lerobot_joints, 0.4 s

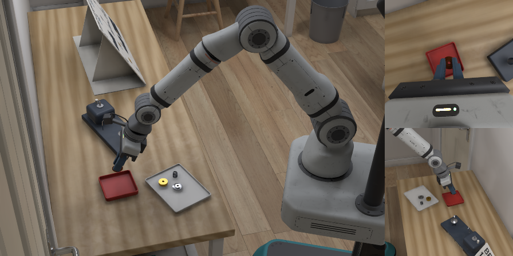R joints -17 33 104 -1 19 1, 660 179 80, 41 12 -91, 28 -96 0, 15. Torso joints 437. Camera 166 1500 1356, 16 -76 -63, -98 -21 1
{"j1.pos": -16.7, "j2.pos": 32.7, "j3.pos": 103.6, "j4.pos": -0.7, "j5.pos": 18.5, "j6.pos": 1.2, "grip.pos": 13, "t1.pos": 437.5}

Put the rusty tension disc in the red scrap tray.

{"j1.pos": -17.9, "j2.pos": 33.9, "j3.pos": 103.9, "j4.pos": 0.6, "j5.pos": 16.7, "j6.pos": -0.3, "grip.pos": 8, "t1.pos": 437.5}
